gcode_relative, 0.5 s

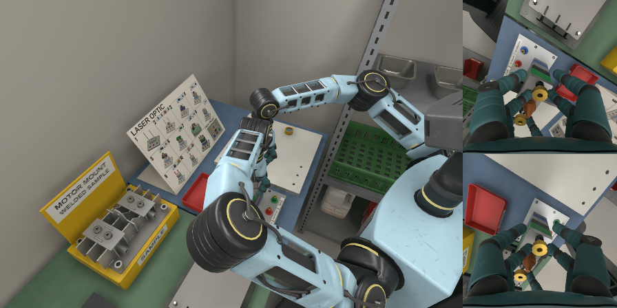R 483 33 182, -1 -1 -100, -64 -77 1, 38, tips 19 -27 131, 19 27 131, -19 18 131, -19 -19 130. L 424 136 183, 0 0 -100, 64 77 0, 38, tips 19 27 131, 19 -27 131, -19 -19 130, -19 19 131. Base. Camera 106 496 825, 51 -46 -72, -67 -74 0

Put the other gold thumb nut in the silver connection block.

T1 G91 G1 X4.5 Y-36.7 Z-29.1 A0.3 B-0.2 C-24.6 S38.1
T2 G91 G1 X-8.1 Y35.8 Z-29.8 A-0.2 B0.3 C-24.2 S38.0
